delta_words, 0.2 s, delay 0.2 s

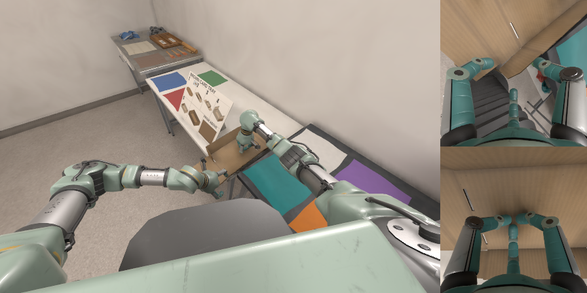R 134 689 518, 0 100 1, -99 0 -11, 10, tips 0 -13 141, 12 6 142, -12 6 142. L -4 641 287, 41 85 34, 66 -53 53, 76, tips 0 46 147, 40 -23 146, -40 -23 147. Base. Head -10 52. Camera 1502, 0 79 61, 100 0 0

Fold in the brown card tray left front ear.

R right 1 down 14 near 4 tipnear 1 open 17t500490505i507505504m494504504 L right 7 down 1 away 6 tipaway 0 open 1i500500500m500500500 B500500500
